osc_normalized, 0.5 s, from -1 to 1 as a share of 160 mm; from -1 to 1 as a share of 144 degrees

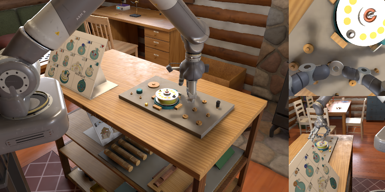R 666 64 77, 0 0 -100, 43 90 1, 21, tips 0 -25 158, 30 116 164, 0 19 160, -30 116 164. Base. Camera 159 -704 629, 31 80 -51, 93 -38 -2

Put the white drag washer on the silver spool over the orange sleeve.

[-0.348, 0.442, 0.175, 0.000, 0.002, 0.020, 0.93, 0.000, 0.000, 0.000, 0.000, 0.000, 0.000, 0.000, 0.000, 0.000, 0.000, 0.000, 0.000, 0.000, 0.000, 0.000]
